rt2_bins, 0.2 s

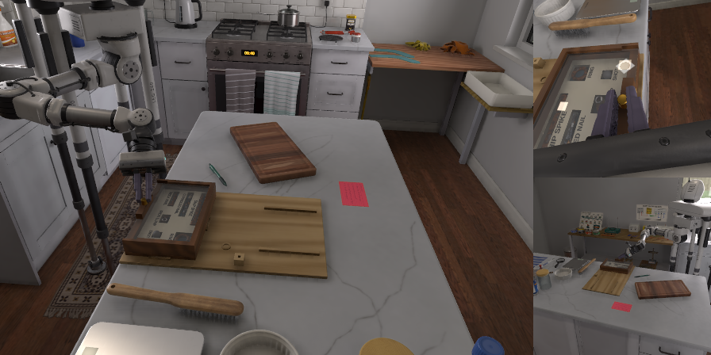R 746 -229 998, 71 -47 -53, -56 -83 -1, 12. Base. Camera 1512 -570 1570, -59 60 -54, 70 71 3

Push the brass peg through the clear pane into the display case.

0 128 128 128 128 128 128 194 128 128 128
